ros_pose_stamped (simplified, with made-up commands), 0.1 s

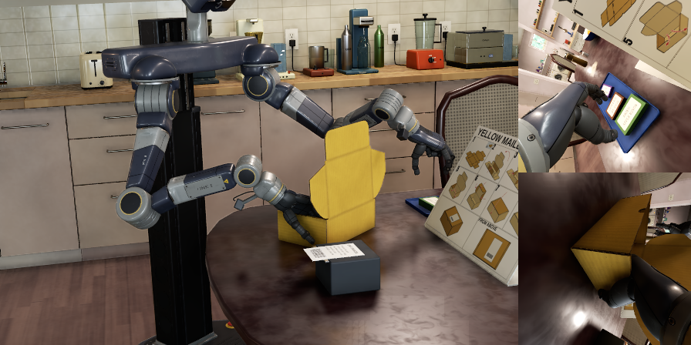R 517 -101 772, 66 -9 -74, -1 99 -13, 5, tips 12 36 123, 21 56 124, 4 56 124, -12 56 121, -28 57 109. L 602 333 872, -14 28 -95, -80 -60 -6, 63, tips 15 -8 124, 24 -86 125, 6 -86 125, -10 -40 66, -22 -39 60. Base. Camera 1571 -1430 1368, -66 71 -24, 74 67 -4
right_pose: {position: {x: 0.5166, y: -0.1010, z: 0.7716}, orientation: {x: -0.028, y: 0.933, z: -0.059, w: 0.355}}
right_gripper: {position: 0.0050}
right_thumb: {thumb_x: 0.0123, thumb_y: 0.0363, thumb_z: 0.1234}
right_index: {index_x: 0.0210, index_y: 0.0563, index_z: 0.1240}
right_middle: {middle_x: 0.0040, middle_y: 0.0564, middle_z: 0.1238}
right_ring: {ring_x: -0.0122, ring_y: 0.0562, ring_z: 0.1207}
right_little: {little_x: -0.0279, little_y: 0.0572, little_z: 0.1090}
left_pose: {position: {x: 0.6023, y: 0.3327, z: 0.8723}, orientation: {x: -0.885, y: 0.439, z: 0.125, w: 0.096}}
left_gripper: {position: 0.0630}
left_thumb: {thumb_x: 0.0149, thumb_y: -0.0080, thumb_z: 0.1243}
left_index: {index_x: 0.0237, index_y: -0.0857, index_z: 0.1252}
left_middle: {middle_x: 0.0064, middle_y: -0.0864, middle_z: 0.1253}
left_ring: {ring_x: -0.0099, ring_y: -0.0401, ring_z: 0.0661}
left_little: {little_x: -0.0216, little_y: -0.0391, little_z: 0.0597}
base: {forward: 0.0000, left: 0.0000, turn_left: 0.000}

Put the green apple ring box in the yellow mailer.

right_pose: {position: {x: 0.5160, y: -0.1003, z: 0.7613}, orientation: {x: -0.031, y: 0.932, z: -0.060, w: 0.357}}
right_gripper: {position: 0.0000}
right_thumb: {thumb_x: 0.0169, thumb_y: 0.0534, thumb_z: 0.1174}
right_index: {index_x: 0.0204, index_y: 0.0488, index_z: 0.1214}
right_middle: {middle_x: 0.0042, middle_y: 0.0554, middle_z: 0.1232}
right_ring: {ring_x: -0.0121, ring_y: 0.0560, ring_z: 0.1206}
right_little: {little_x: -0.0278, little_y: 0.0574, little_z: 0.1090}
left_pose: {position: {x: 0.6069, y: 0.3385, z: 0.8574}, orientation: {x: -0.918, y: 0.371, z: 0.121, w: 0.067}}
left_gripper: {position: 0.0628}
left_thumb: {thumb_x: 0.0149, thumb_y: -0.0073, thumb_z: 0.1243}
left_index: {index_x: 0.0236, index_y: -0.0859, index_z: 0.1252}
left_middle: {middle_x: 0.0064, middle_y: -0.0862, middle_z: 0.1252}
left_ring: {ring_x: -0.0097, ring_y: -0.0402, ring_z: 0.0666}
left_little: {little_x: -0.0212, little_y: -0.0386, little_z: 0.0590}
base: {forward: 0.0000, left: -0.0001, turn_left: 0.000}
